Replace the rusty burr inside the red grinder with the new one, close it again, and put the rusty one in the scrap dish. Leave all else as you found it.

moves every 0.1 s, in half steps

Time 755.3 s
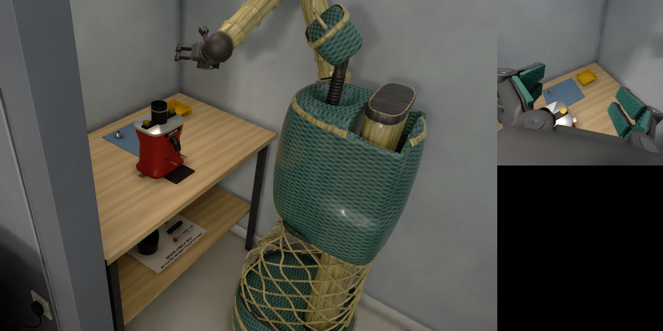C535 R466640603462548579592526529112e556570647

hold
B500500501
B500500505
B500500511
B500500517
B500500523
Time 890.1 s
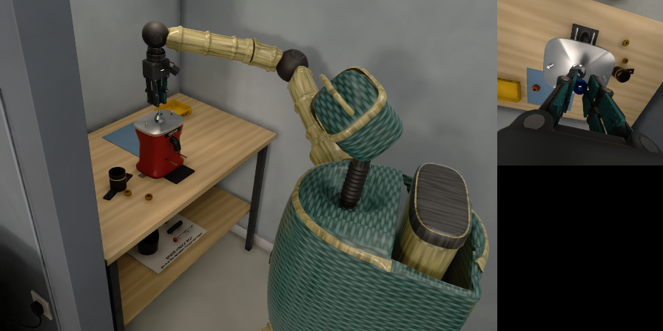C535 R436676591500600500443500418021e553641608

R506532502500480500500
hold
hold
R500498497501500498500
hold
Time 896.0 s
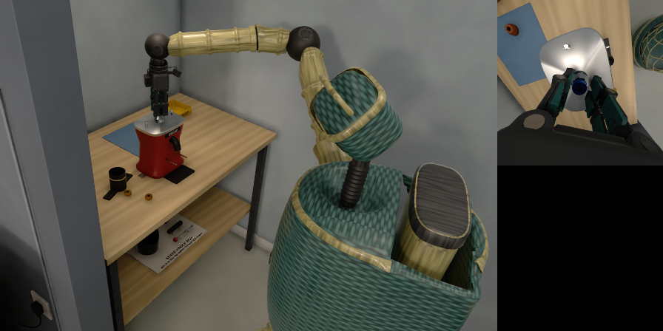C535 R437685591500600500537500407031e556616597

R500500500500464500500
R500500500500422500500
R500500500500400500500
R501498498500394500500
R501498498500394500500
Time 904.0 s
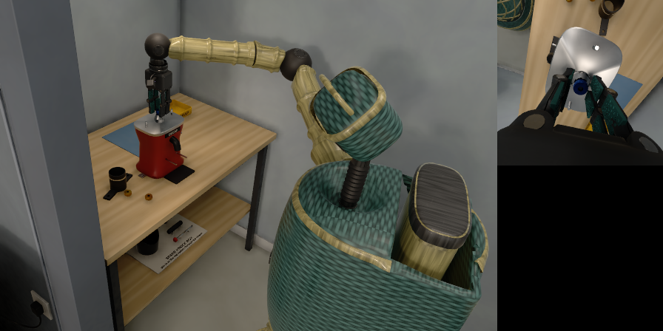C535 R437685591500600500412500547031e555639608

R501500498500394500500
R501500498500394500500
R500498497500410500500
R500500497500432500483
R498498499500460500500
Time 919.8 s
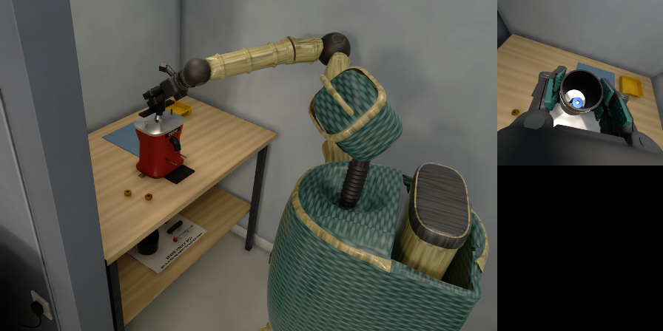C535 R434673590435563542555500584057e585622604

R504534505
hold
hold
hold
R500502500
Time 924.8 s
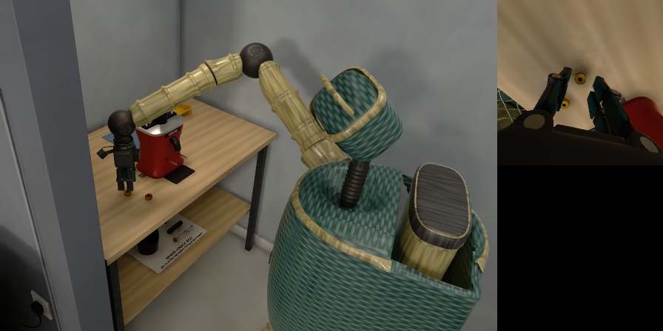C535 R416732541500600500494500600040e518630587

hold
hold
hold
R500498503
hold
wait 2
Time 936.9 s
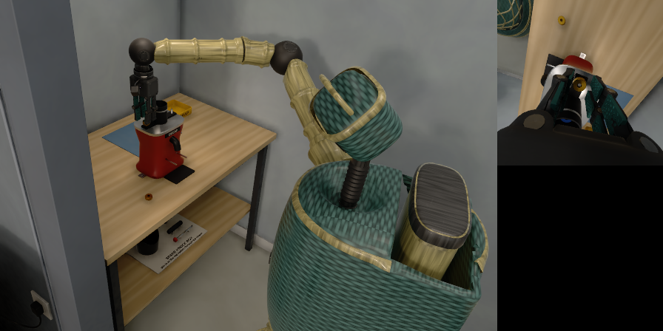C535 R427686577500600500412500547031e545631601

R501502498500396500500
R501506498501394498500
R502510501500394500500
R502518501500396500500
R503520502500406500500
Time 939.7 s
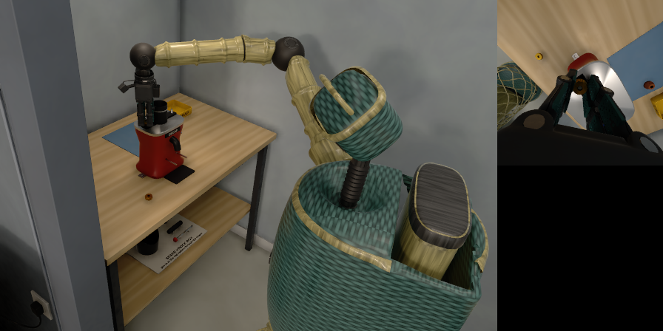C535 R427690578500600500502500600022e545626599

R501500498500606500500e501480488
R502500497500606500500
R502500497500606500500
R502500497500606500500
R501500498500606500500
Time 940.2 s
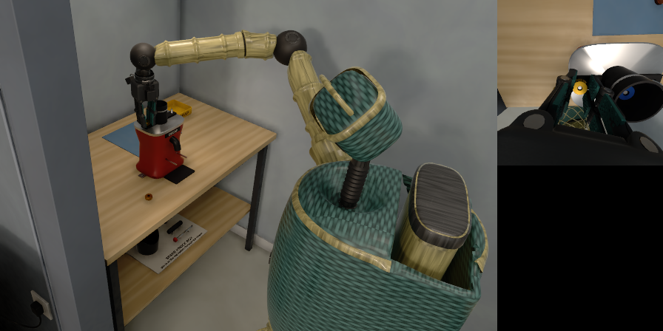C535 R427690578499600500585501553022e546619595

R501500498500608500500
R501500498500610500500
R500500497500612500500
R500500497500612500500
R500500497501612498500
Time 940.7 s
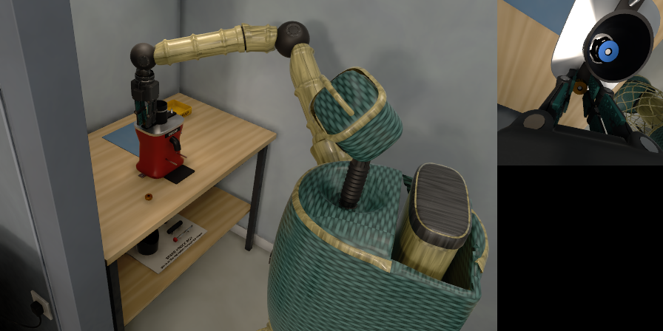C535 R427690578499600500594501465022e545610588

R501500498501606498500
R501500498500586500500
R501500498500562500510e496482482
R501498498500532500508
hold
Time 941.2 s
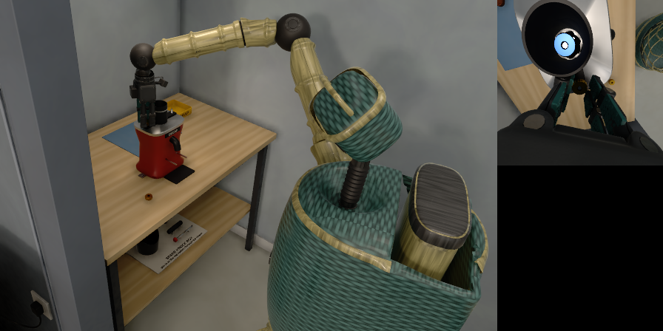C535 R427690578500600500541500409031e544603582

hold
R498498499500494500500
R498488499500468500500
R497478498500440500500
R498480496500414500500
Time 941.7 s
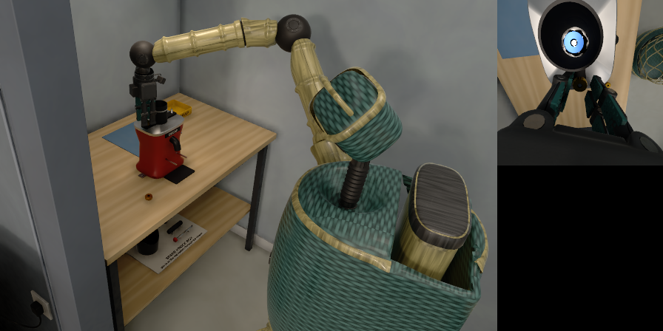C535 R427688577499600500555500417030e545605584

R498488496500398500500
R500494497500392500500
R500498500500390500500
R498500499500390500500
R500500497500390500500
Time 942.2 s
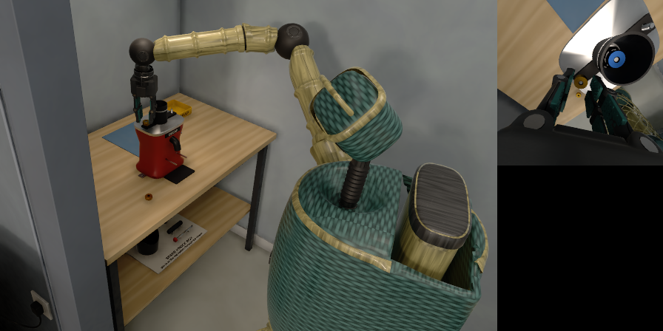C535 R427686577500600500600500507030e545614591

R500500497500390500500
R501500498500392500500
R500500500500392500500
R500500500500390500500
R500500497500392500500
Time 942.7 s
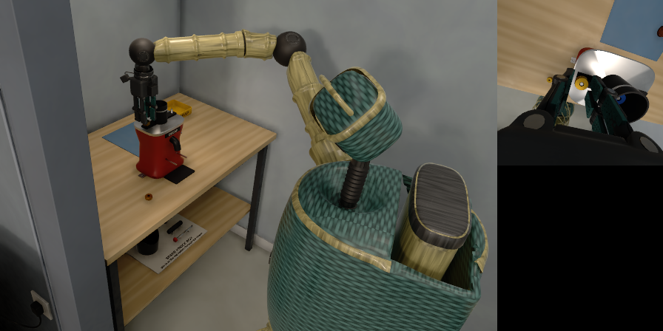C535 R427686577500600500547500588030e545622597

R500500497500394500500
R501500498500394500500
R500500500500394500500
R498500499500396500500
R498500499500396500500
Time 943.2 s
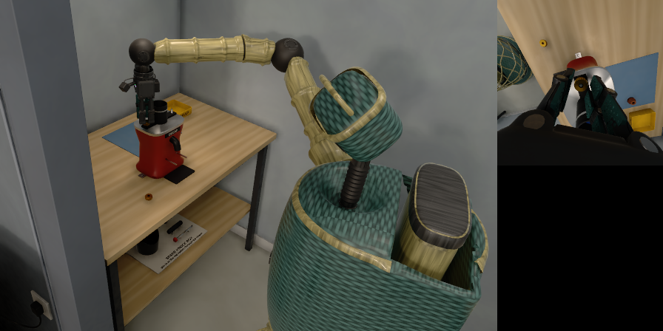C535 R427686577500600500452500588030e545629600

R501498498500396500500e496526512
R501498498500396500500
R500500500500396500500
R501502498500396500500
R500504500500394500500
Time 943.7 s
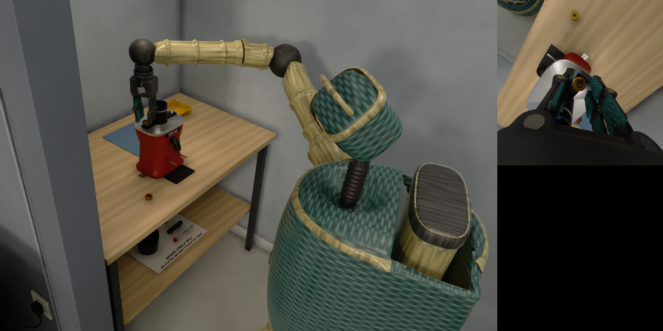C535 R427686577500600500401500510030e544635603

R502512501501394498500
R502520501500396500500
R502520501500406500500
R502510501500422500500
R501502498500446500484
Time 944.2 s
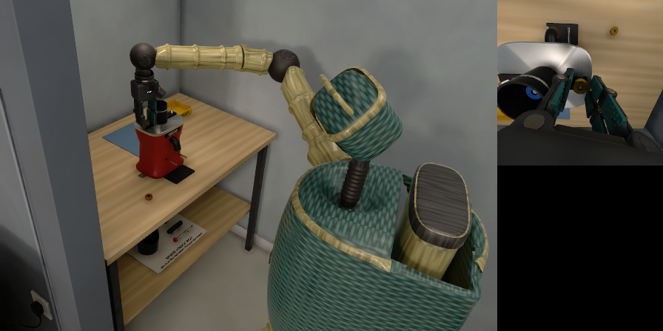C535 R427690578500600500425500434030e544640605

R500500497500476500500
R500498497500494500500
hold
hold
hold
R501498498500544500500e500500500
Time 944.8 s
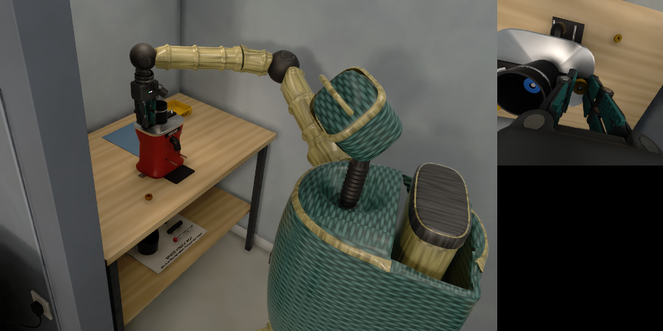C535 R427690578500600500437500422022e544641605

R501498498500588500500
R501498498500606500500
R501498498500606500500
R501498498500606500500
R501498498500606500500
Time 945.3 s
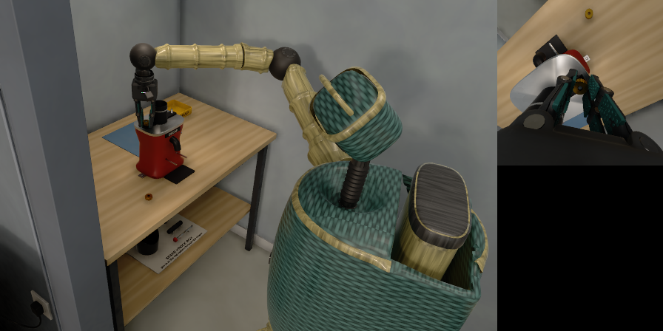C535 R427690578500600500400500501022e545637604

R501498498500606500500
R501498498500606500500
R501498498500606500500e500484493
R501498498500606500500
R501498498500606500500
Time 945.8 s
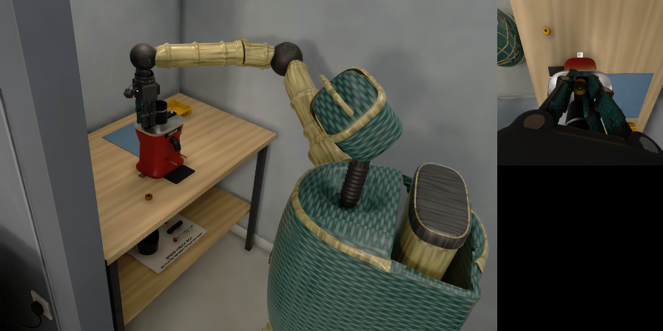C535 R427690578500600500446500584022e545632602

R501498498500606500500
R501498498500606500500
R501498498500606500500
R501498498500606500500
R501498498500608500500
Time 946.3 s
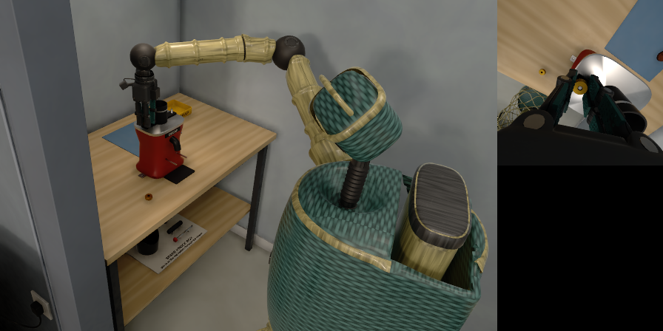C535 R427690578499600500540500592022e546625598

R501498498500606500500e499476487
R501498498500606500500
R501498498500606500500
R501498498500606500500
R501498498500606500500
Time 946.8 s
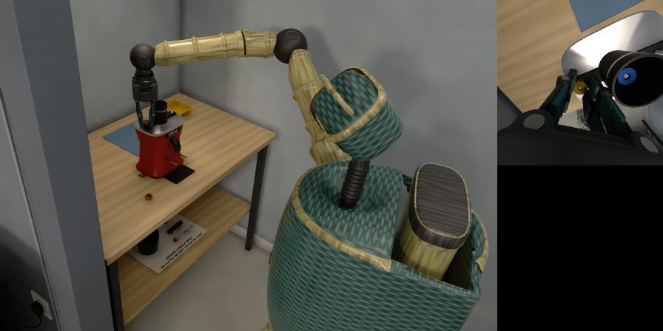C535 R427690578500600500599500517022e545617594

R501498498500608500500
R501498498500610500500
R501498498500612500500
R501498498500608500500
R501498498501590498500e495472476
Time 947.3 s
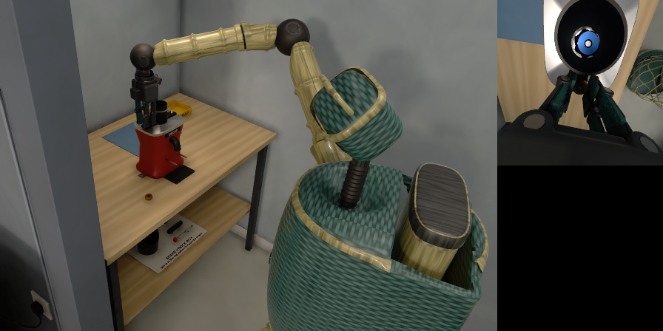C535 R427690578499600500567500426022e545608587

R501498498501564498510
R501498498500534500509
R501498498500512500500
hold
R498498499501494498500
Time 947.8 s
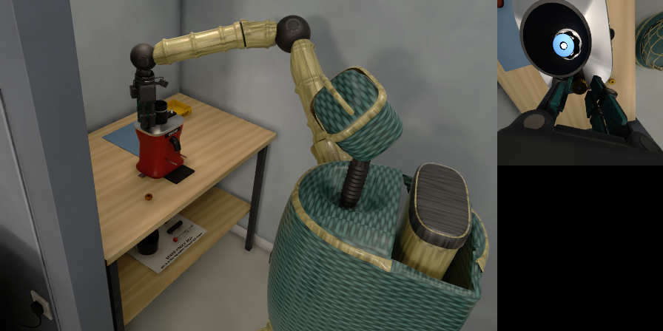C535 R427690578500600500541500409031e544605584

R498488499500472500500
R498476496500444500500
R500480497500416500500
R498490496500396500500
R497496498500390500500
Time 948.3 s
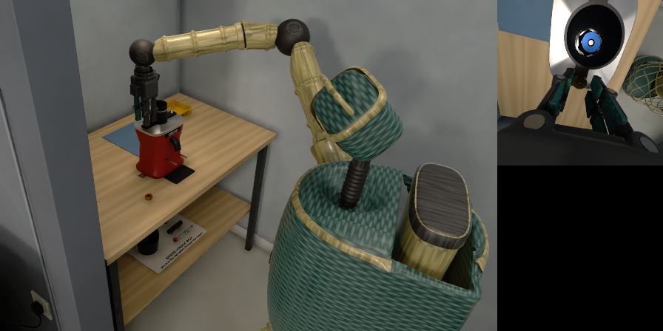C535 R427686577500600500585500447031e545610589

R498498499500392500500
R501500498500394500500
R501500498500394500500
R501500498500392500500
R500500497498392499500
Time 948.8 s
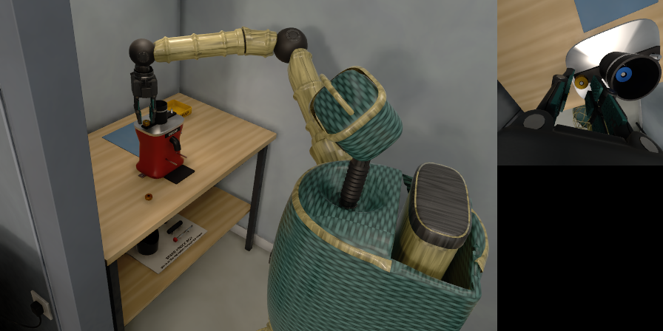C535 R427686577500600500594500534031e545618595

R500500500500392500500
R498498499500392500500
R501498498500394500500
R500500497500394500500
R500500500500392500500e497532515
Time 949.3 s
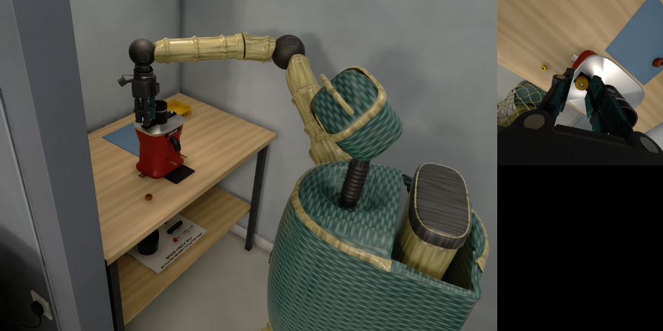C535 R427686577500600500513500599031e545626599

R500500500500392500500
R500502500500392500500
R501502498500392500500
R503508500500394500500
R502518501500394500500
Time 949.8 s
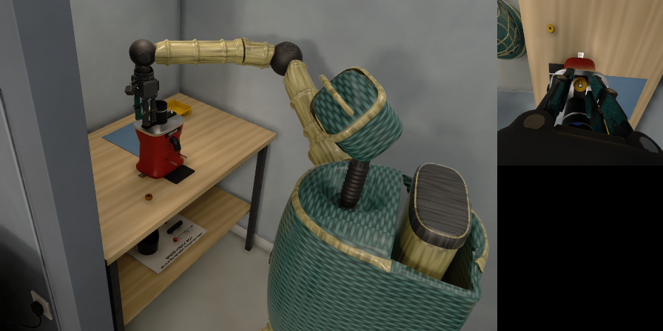C535 R427687577500600500424500564031e545633602

R502524501498398499500
R500514500500418500500
R500504500500442500484
R501498498500470500500
hold
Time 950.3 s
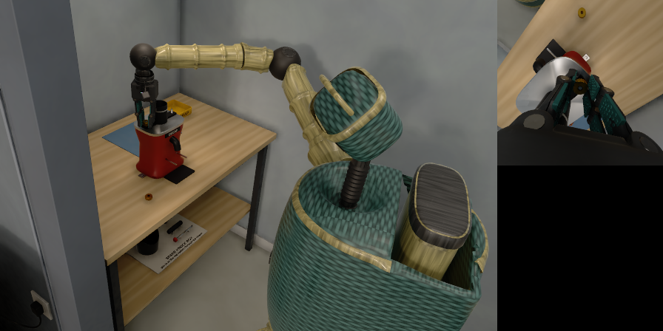C535 R427690578500600500400500505022e545638604

hold
hold
R501500498500500500492
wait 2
R501500498501544498500
R501500498501588498500e501490496
R501500498500604500500
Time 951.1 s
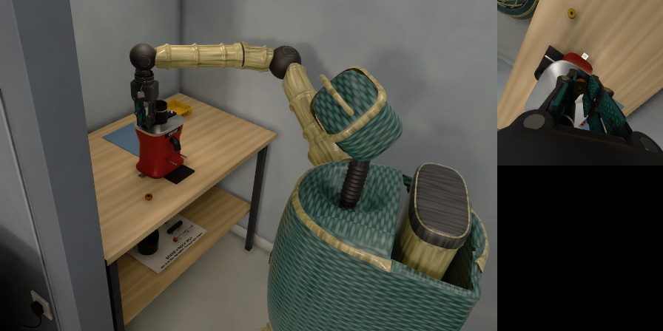C535 R427690578500600500406500535022e545636604

R501500498500604500500
R501500498500606500500
R501500498500606500500
R501500498501606498500
R501500498501604498500
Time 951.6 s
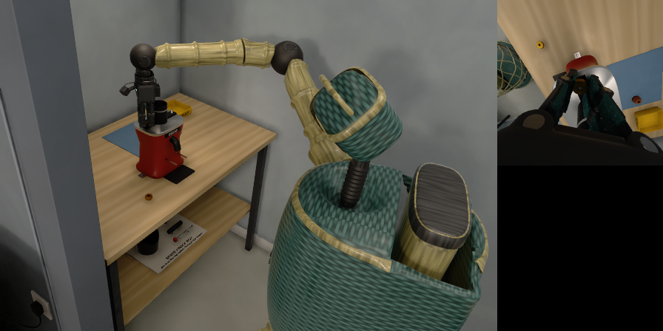C535 R427690578500600500476500597022e545631601

R501500498500604500500
R501500498500606500500
R501500498500606500500e500480490
R501500498500604500500
R501500498500604500500
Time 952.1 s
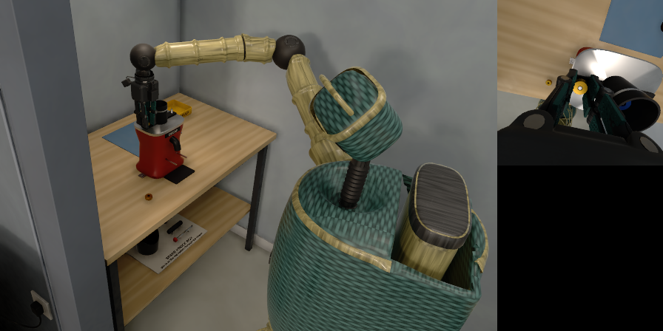C535 R427690578500600500559500580022e546624598

R501500498500606500500
R501500498500608500500
R501500498500610500500
R501500498500610500500
R501500498500610500500
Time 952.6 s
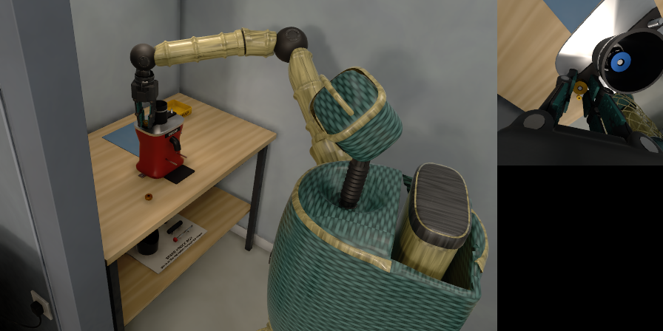C535 R427690578499600500599501484022e546616593

R501500498501610498500
R501500498501600498500
R501498498501582498500
R501498498500556500500e497486488
R501498498500530500500
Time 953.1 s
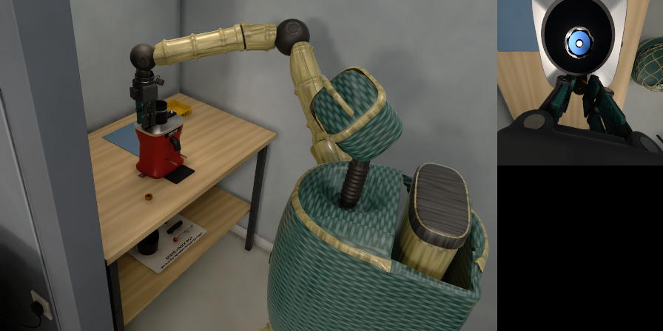C535 R427690578499600500560500420022e545609587

hold
hold
R501498498500502500510
R501498498500502500507
hold
